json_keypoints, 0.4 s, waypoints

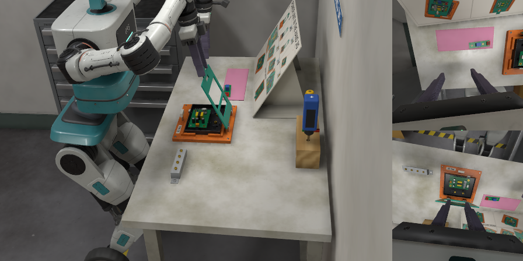R 415 -86 223, 19 0 -98, -1 100 0, 44. L 372 243 128, 0 0 -100, 10 -100 0, 82. Base. Camera 699 -1531 1000, -18 80 -57, 98 17 -7
{"right": {"points": [392.3, -86.3, 340.4, 415.5, -118.2, 222.6, 414.6, -54.1, 222.5]}, "left": {"points": [372.5, 243.9, 248.2, 377.0, 192.6, 128.4, 367.3, 294.2, 128.1]}, "base": [0.0, 0.0, 0.000]}

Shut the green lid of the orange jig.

{"right": {"points": [317.4, -86.7, 276.6, 338.1, -117.2, 158.2, 337.7, -55.2, 158.4]}, "left": {"points": [372.6, 243.8, 247.9, 377.2, 192.7, 128.1, 367.5, 294.2, 127.7]}}
